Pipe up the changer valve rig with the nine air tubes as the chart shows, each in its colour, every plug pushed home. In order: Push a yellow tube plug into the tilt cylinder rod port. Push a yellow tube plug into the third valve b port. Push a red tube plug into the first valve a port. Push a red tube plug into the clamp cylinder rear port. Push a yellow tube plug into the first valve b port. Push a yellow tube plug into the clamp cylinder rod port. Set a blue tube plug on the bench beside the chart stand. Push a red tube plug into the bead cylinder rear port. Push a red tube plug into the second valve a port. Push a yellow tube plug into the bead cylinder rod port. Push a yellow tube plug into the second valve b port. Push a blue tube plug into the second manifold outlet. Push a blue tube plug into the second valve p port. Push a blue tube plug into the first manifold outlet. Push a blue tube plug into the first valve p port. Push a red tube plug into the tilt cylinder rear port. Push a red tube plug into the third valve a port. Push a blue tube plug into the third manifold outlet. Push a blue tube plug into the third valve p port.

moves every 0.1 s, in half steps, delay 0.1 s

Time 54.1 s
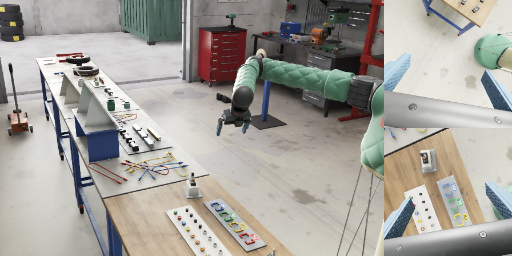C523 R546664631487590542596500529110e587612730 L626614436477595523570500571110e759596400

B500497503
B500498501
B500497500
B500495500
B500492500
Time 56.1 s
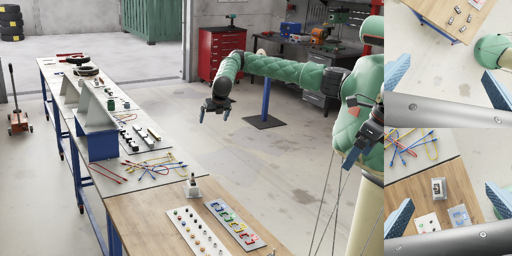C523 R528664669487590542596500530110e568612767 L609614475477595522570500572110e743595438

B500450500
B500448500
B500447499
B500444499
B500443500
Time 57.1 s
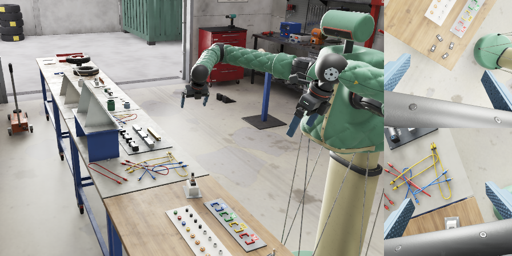C523 R504664721487590542596500530110e545612818 L585614527477595523570500572110e720596490

B500434500
B500433500
B500432500
B500431499
B500431500
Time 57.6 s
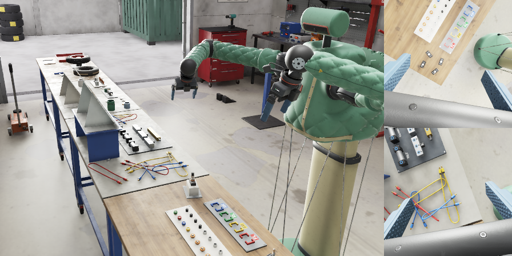C523 R490664752487590542596500529110e531612849 L571614558477595522570500572110e706596521

B500430500
B500429500
B500430499
B500431499
B500430500
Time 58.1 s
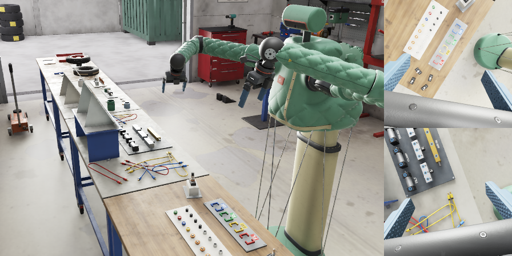C523 R475664786487590542596500529110e516612882 L556614591477595522570500572110e691596553

B500430500
B500429500
B500431500
B500430500
B500431500
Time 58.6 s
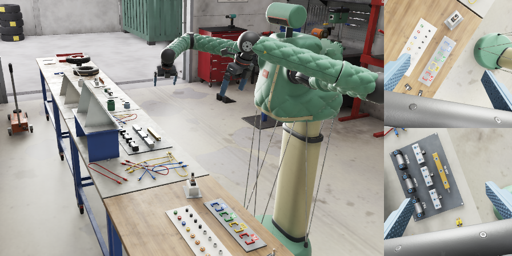C523 R460664818487590542596500529110e502612915 L541614624477595522570500572110e676596586

B500431499
B500434499
B500432499
B500433500
B500435500
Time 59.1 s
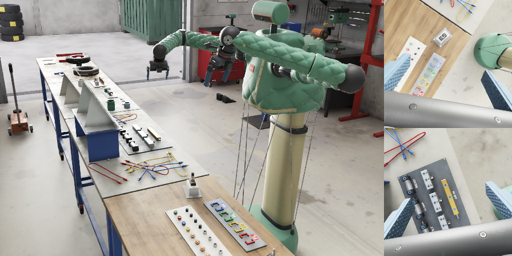C523 R446664851487590542596500529110e487612947 L527614656477595523570500571110e661596618

B500438500
B500439500
B500440500
B500441500
B500443500
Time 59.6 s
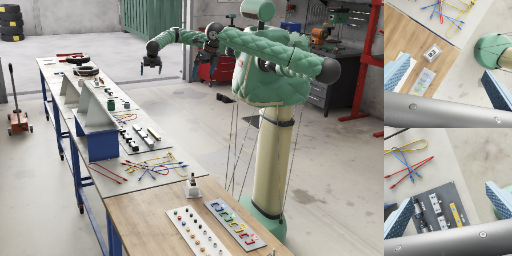C523 R431664882487590542596500529110e472612982 L512614688477595522570500571110e645596653

B500445500
B500447500
B500448499
B500451500
B500453500
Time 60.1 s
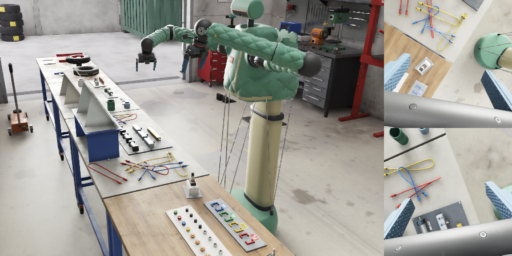C523 R420664908488590542596500529110e461612999 L501614713477595522570500571110e634596677

B500455500
B500457500
B500459500
B500462500
B500465500
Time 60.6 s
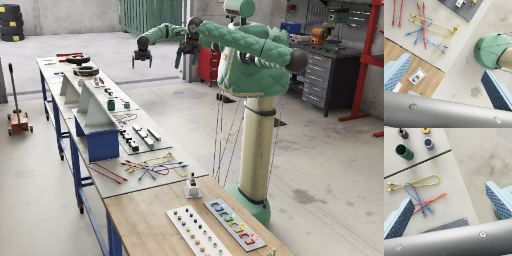C523 R412664926487590542596500529110e453612999 L493614731477595522570500571110e627596694

B500467500
B500469500
B500472500
B500475500
B500477500
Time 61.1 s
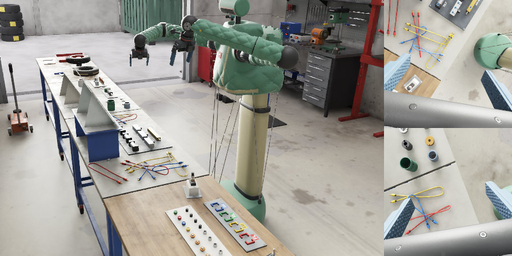C523 R406664940488590542596500529110e446612999 L486614746477595522570500571110e620596709

B500481500
B500484500
B500486499
B500489500
B500492500
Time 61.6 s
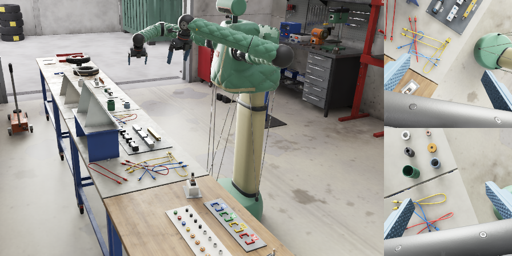C523 R402664949488590542596500529110e443612999 L482614754477595523570500571110e616596718

B500495500
hold
hold
hold
R507502500500486500500 L498532494
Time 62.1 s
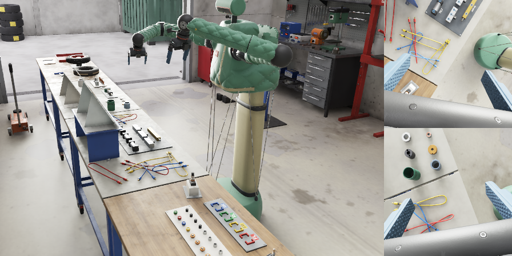C523 R401664950488590542596500529110e442612999 L482614756477595523570500571110e614596720

R511510502500470500500 L491570487
R514516503497456499500 L487604480
R516518502497446499500 L484620477500498500500e492524496
R518520502497442499500 L483632475e489524495
R518520502499444498500 L483628475e482522495
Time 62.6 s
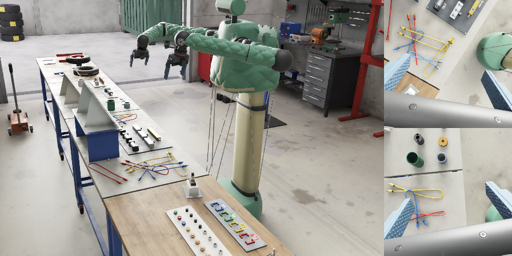C523 R404667950475591534581500559110e445614999 L478637751477595523570500572110e615601719

R516520499498442497500 L482634473e477524494
R509520496498444497500 L482630473498498501500e472520495
R501520490499442498500 L480632475e469518494
R491522487499442498500 L482626476e462518494
R485520481499444498500 L484618477500498500500
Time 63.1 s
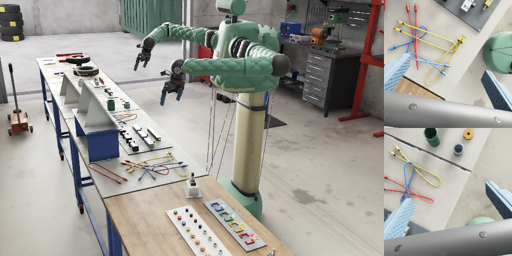C523 R406673948463591517541499591110e453615999 L473672743477595522569500572110e612607718

R482520481498444497500 L485608478
R481520479498442497500 L488594482
R482518481499444498500 L491568487499498503500
R482518481499442498500e500500500 L497538495
R484520480499442498500
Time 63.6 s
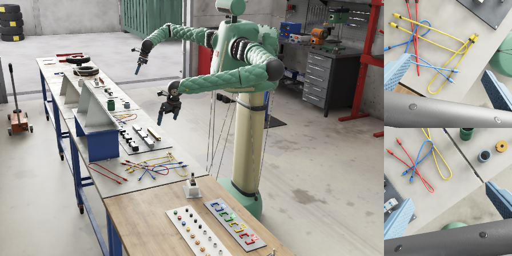C523 R401679942462592497492500600110e457617999 L470696738476594522568500573110e606612717

R484518480499442498500
R484522480501444497500
R484520480502442499500
R484520480502442499500
R485520481501442497500
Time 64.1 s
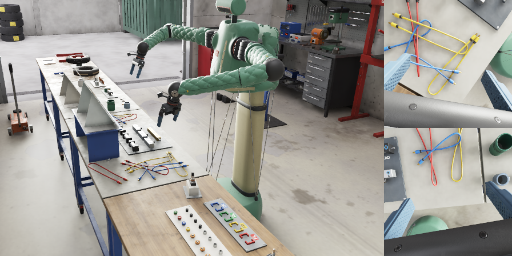C523 R396685936471593479439500580110e457618999 L469697738476594522568500573110e605612717

R485520481501442497500e477500480
R482518481500444500500e472496476
R478518478500444500500 Le483496500
R473518475502442499500 L503498501
R467518472502442499500
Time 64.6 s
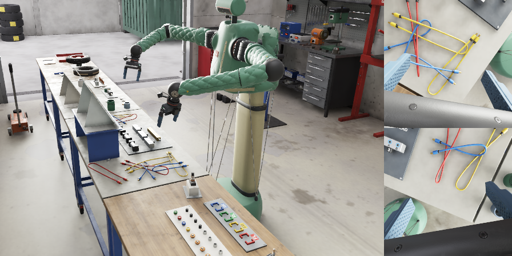C523 R391690931485594469410501544110e454618999 L470697738476595522568500573110e606613717

R462520472503442501500
R462520472503444501500
R466516475503452501500
R472512480501460502500
R487506492501478502500
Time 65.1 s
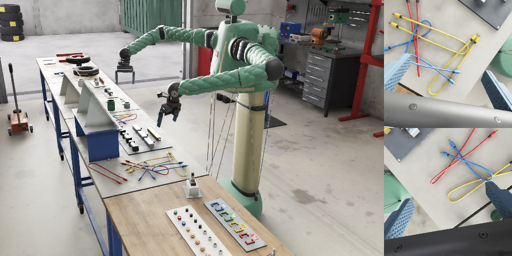C523 R380696923502595468400500495110e442620999 L469697738476594522568500573110e606612717

R497500499500492500500
R502496503
hold
hold
hold
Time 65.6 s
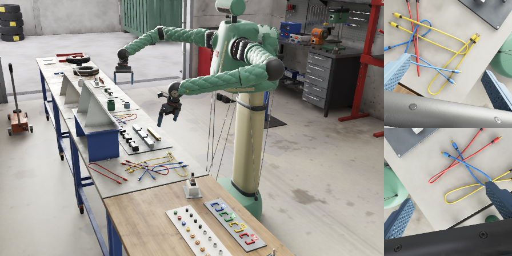C523 R380696923503595468400500492110e441621999 L470697738476594522568500573110e606612717

R499500503
R499500506 L498498501
hold
hold
hold
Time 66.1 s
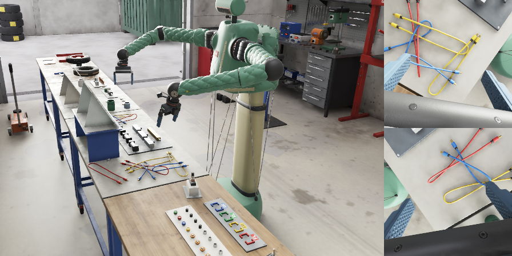C523 R379697923503595468400501492110e441621999 L469697738476594522568500573110e605612717

B501500500
B506501501
B514504503
B521506505
B526507506
B529507507
